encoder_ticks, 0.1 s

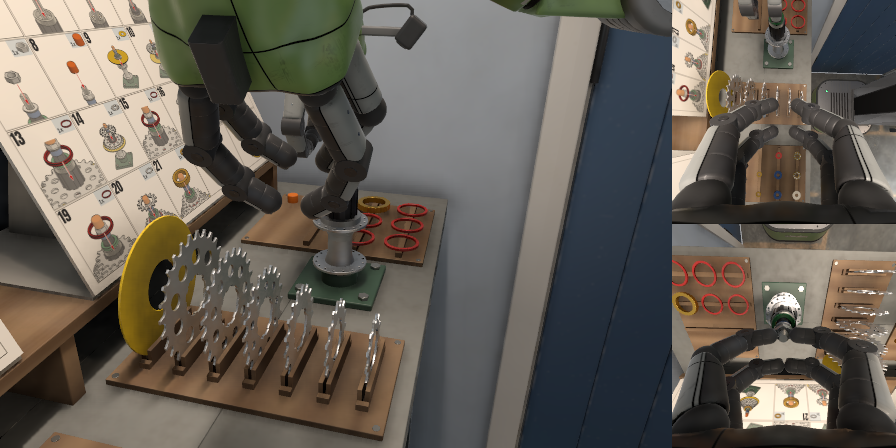R joints -16 7 44 61 121 146 44, 533 -71 138, 0 0 -100, -5 100 0, 11, tips 18 -14 130, 18 14 130, -18 8 129, -18 -8 128. L joints 9 -19 86 37 84 -135 51, 497 129 190, 0 -53 -85, -100 0 0, 12, tips 18 14 147, 18 -14 146, -18 -14 146, -18 14 146. Torso joints 795. Base. Camera 397 435 300, 22 -89 -41, -97 -24 2
1870,2123,2553,2742,3426,3714,2550,11,18,-14,130,18,14,130,-18,8,129,-18,-8,128,2147,1833,3027,2471,2999,507,2629,12,18,14,147,18,-14,146,-18,-14,146,-18,14,146,795,0,0,2048

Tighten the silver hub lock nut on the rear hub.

1882,2136,2490,2812,3394,3751,2860,0,18,-10,128,18,9,128,-18,8,129,-18,-8,128,2147,1835,3026,2470,3000,507,2630,12,18,14,146,18,-14,146,-18,-14,146,-18,14,146,795,0,0,2048
